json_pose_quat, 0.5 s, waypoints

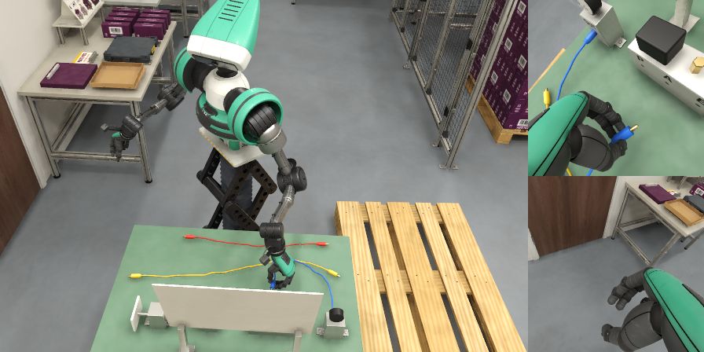R 381 -294 137, 31 9 -95, -7 -99 -12, 27, tips 15 26 125, 24 68 126, 6 68 125, -10 40 66, -21 39 60. L 170 554 67, 29 -24 -93, 55 -75 37, 8, tips 16 -38 123, 24 -62 125, 5 -60 124, -10 -43 56, -22 -42 51. Base. Camera 769 1290 1380, -45 -61 -66, -82 57 3
{"right": {"position": [0.381, -0.294, 0.137], "rotation": [0.052, -0.986, 0.043, -0.155], "gripper": 0.027, "thumb": [0.015, 0.026, 0.125], "index": [0.024, 0.068, 0.126], "middle": [0.006, 0.068, 0.125], "ring": [-0.010, 0.040, 0.066], "little": [-0.021, 0.039, 0.060]}, "left": {"position": [0.170, 0.554, 0.067], "rotation": [0.164, 0.929, 0.315, 0.101], "gripper": 0.008, "thumb": [0.016, -0.038, 0.123], "index": [0.024, -0.062, 0.125], "middle": [0.005, -0.060, 0.124], "ring": [-0.010, -0.043, 0.056], "little": [-0.022, -0.042, 0.051]}, "base": [0.000, 0.000, 0.000]}

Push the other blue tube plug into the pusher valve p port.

{"left": {"position": [0.123, 0.588, 0.058], "rotation": [0.184, 0.874, 0.435, 0.114], "gripper": 0.000, "thumb": [0.019, -0.061, 0.112], "index": [0.022, -0.049, 0.120], "middle": [0.005, -0.048, 0.119], "little": [-0.021, -0.042, 0.051]}}
